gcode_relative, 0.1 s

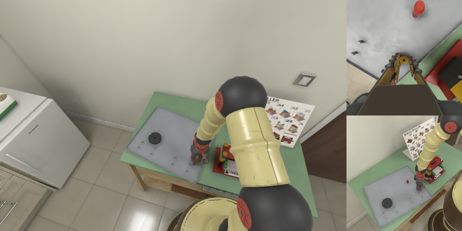R 432 17 30, 0 0 -100, 23 -97 0, 25. Base. Camera 53 187 974, 61 -4 -79, -6 -100 0

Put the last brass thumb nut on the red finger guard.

G91 G1 X0.1 Y0.0 Z10.0 A0.0 B0.0 C0.0 S0.1
